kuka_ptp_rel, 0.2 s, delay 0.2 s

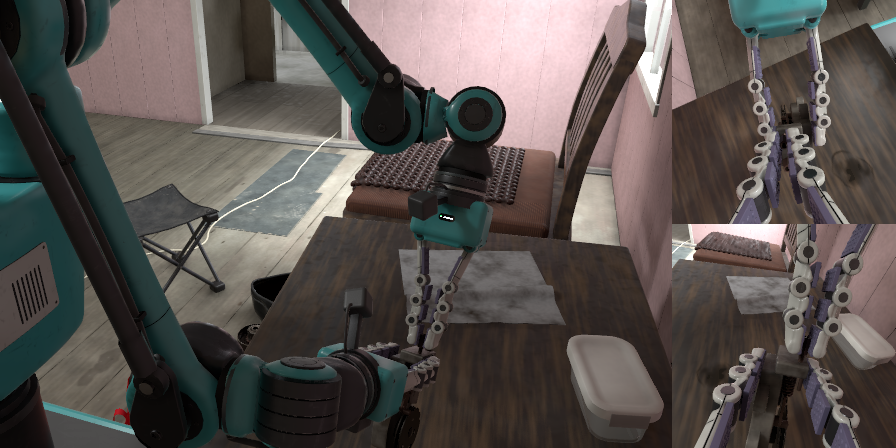R joints -6 73 163 63 74 97, 608 98 632, 18 88 -44, 98 -20 1, 40. L joints 5 57 139 26 97 -101, 624 114 669, -9 -45 -89, -99 13 3, 7. Torso joints 8. Camera 724 -502 1117, -29 85 -45, 95 32 0

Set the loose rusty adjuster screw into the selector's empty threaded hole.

R: GRIP(30.6)
L: PTP_REL {A1 -0.07, A2 -0.05, A3 0.17, A4 -0.05, A5 -0.42, A6 -0.22}
L: GRIP(0.0)
